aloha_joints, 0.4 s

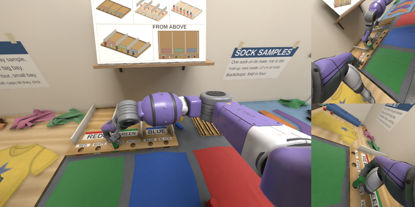R joints 100 35 -85 108 50 -60 42, 519 -7 71, 0 0 -100, 80 61 0, 16, tips 15 30 124, 24 63 125, 6 59 125, -10 43 55. L joints 56 99 -26 123 114 -53 -27, 400 300 202, 0 0 -100, -64 77 0, 96, tips 15 12 123, 21 -106 124, 4 -106 125, -13 -107 122. Torso joints 398. Base. Head -28 36. Camera 174 -41 494, 71 -38 -59, -47 -88 0
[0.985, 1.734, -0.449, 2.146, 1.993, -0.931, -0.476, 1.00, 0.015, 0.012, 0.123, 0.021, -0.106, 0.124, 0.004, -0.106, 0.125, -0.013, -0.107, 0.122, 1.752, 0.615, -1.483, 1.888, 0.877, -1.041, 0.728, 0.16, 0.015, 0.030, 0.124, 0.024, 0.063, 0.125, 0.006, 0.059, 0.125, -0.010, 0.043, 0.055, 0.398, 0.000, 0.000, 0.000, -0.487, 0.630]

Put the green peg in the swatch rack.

[0.985, 1.734, -0.449, 2.146, 1.993, -0.931, -0.476, 1.00, 0.015, 0.012, 0.123, 0.021, -0.106, 0.124, 0.004, -0.106, 0.125, -0.013, -0.107, 0.122, 1.744, 0.610, -1.486, 1.877, 0.869, -1.032, 0.726, 0.01, 0.016, 0.046, 0.119, 0.022, 0.055, 0.123, 0.006, 0.051, 0.122, -0.010, 0.042, 0.056, 0.398, 0.000, 0.000, 0.000, -0.487, 0.629]
